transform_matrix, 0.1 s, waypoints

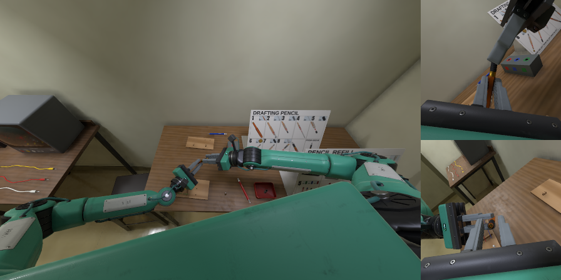R 463 -85 174, 43 80 -42, 75 -58 -31, 26. L 468 -46 142, 64 -77 -9, -62 -44 -65, 12. Camera 128 -19 746, 60 -15 -78, -24 -97 0
right matrix: 0.493 0.755 0.432 0.463 0.184 -0.576 0.796 -0.085 0.850 -0.313 -0.424 0.174; gripper: 0.026
left matrix: -0.456 -0.622 0.637 0.468 -0.466 -0.442 -0.766 -0.046 0.758 -0.646 -0.088 0.142; gripper: 0.012

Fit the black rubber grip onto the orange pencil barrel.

right matrix: 0.493 0.751 0.440 0.463 0.181 -0.583 0.792 -0.085 0.851 -0.310 -0.424 0.174; gripper: 0.029
left matrix: -0.447 -0.626 0.639 0.468 -0.463 -0.449 -0.764 -0.046 0.766 -0.637 -0.089 0.142; gripper: 0.000
